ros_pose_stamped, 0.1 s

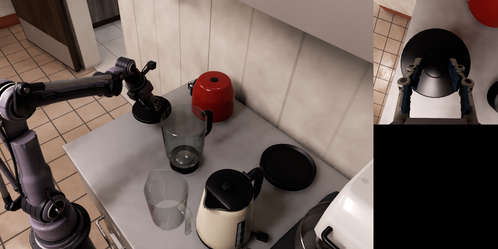R 457 193 993, 37 13 -92, 31 -95 0, 49. Camera 26 -562 1752, 44 55 -71, 78 -63 -1
pose: {position: {x: 0.4574, y: 0.1927, z: 0.9929}, orientation: {x: -0.967, y: -0.156, z: -0.198, w: 0.034}}
gripper: {position: 0.0493}

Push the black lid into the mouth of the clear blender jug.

pose: {position: {x: 0.4573, y: 0.1909, z: 0.9974}, orientation: {x: -0.967, y: -0.156, z: -0.199, w: 0.034}}
gripper: {position: 0.0316}
